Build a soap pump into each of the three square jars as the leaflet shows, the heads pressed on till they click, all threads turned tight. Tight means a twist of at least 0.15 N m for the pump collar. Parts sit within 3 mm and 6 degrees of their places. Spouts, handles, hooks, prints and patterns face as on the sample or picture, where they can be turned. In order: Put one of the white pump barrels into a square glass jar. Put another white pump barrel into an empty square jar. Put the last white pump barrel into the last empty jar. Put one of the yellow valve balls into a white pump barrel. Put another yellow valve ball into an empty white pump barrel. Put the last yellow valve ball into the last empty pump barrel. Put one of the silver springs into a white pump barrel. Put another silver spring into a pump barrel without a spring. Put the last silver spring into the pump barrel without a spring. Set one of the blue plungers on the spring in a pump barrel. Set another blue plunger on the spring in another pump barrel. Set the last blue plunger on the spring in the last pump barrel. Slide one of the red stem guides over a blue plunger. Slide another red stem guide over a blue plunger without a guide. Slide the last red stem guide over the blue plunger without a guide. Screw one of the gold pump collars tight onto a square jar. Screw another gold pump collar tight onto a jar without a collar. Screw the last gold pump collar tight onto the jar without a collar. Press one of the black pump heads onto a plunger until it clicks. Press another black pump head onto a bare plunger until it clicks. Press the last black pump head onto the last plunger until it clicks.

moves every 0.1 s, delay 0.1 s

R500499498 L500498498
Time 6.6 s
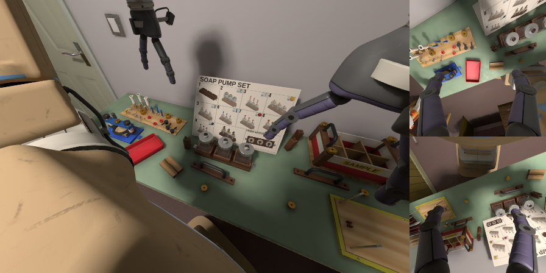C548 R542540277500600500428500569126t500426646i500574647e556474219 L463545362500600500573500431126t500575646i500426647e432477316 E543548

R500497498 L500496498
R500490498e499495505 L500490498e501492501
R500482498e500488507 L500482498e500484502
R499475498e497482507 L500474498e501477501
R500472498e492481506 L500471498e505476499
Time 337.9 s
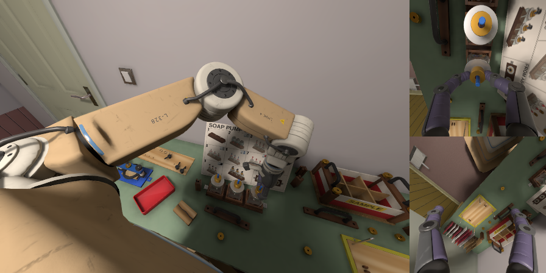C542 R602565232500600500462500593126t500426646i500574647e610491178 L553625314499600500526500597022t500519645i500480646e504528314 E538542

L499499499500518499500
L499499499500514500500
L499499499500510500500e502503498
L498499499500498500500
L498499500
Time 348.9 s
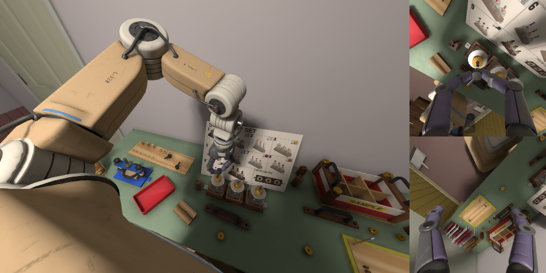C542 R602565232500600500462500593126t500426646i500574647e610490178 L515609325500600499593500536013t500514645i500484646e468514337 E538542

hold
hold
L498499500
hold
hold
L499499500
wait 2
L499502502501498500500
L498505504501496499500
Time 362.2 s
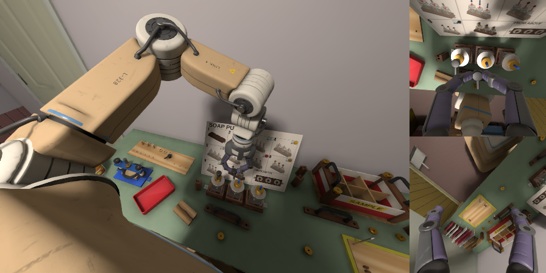C542 R602565232500600500462500593126t500426646i500574647e610490178 L529605321499600500597501478013t500515645i500485645e479512332 E538542

L509512494
L501508498
hold
hold
L499498500
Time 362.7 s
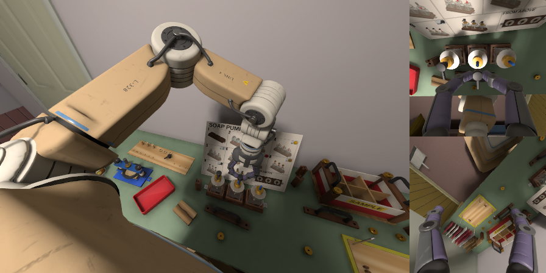C542 R602565232500600500462500593126t500426646i500574647e610490178 L533609319499600500595501470013t500515645i500485645e486515329 E538542

hold
L500502503500500499500
L500505505
L499507504
L499507502
L499507500
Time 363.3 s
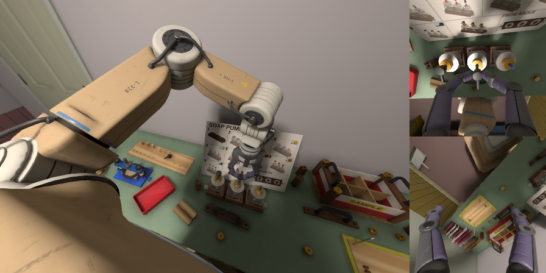C542 R602565232500600500462500593126t500426646i500574647e610490178 L534611320500600500595500470013t500515645i500485645e486517329 E538542

L498507499
L498507499
L498506499
hold
hold
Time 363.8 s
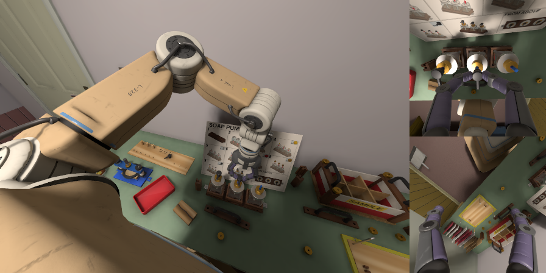C542 R602565232500600500462500593126t500426646i500574647e610490178 L534614320500600500595500470013t500515644i500485645e487519330 E538542

L498501499
L498497499
L499491499
L499485498
L498486496
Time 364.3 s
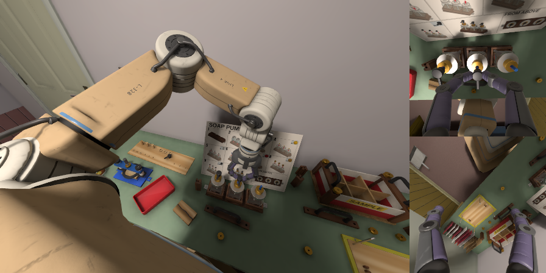C542 R602565232500600500462500593126t500426646i500574647e610490178 L534613320500600500595500470013t500515644i500485645e486518329 E538542

L496491495
hold
L498498498
hold
hold
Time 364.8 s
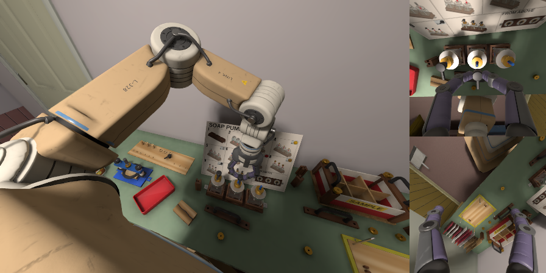C542 R602565232500600500462500593126t500426646i500574647e610490178 L534609318500600500595500470013t500515644i500485645e485515329 E538542

hold
hold
L498499500
hold
L498499500
L498499500
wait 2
L499502503500501500500
L500505506
L500507505
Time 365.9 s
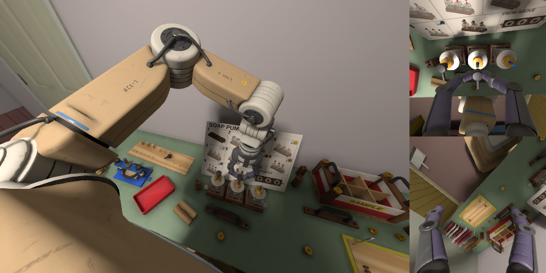C542 R602565232500600500462500593126t500426646i500574647e610490178 L534610319500600500595500469013t500515644i500485645e485516329 E538542

L499507502
L498507500
L498507500
L498507499
L498505499
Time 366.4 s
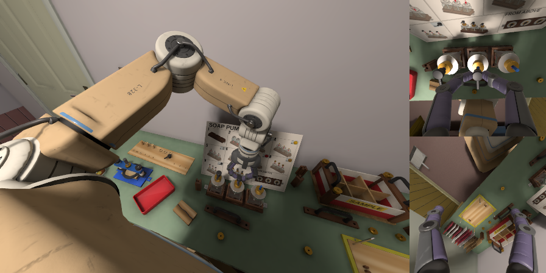C542 R602565232500600500462500593126t500426646i500574647e610490178 L534614320500600500595500469013t500515644i500485645e486519330 E538542

L498504499
hold
hold
hold
L497504499
L497507499
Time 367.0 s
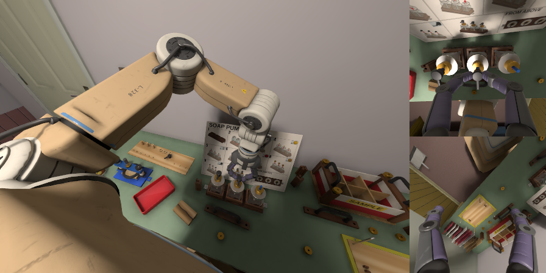C542 R602565232500600500462500593126t500426646i500574647e610490178 L534615320500600500595500469013t500515644i500485645e486519330 E538542

L497509498
L496511498
L496512499
L497511499
hold
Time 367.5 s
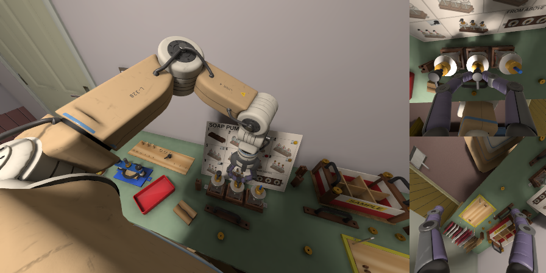C542 R602565232500600500462500593126t500426646i500574647e610490179 L534617320501600500595499469013t500515644i500485645e487521331 E538542

hold
hold
hold
hold
hold
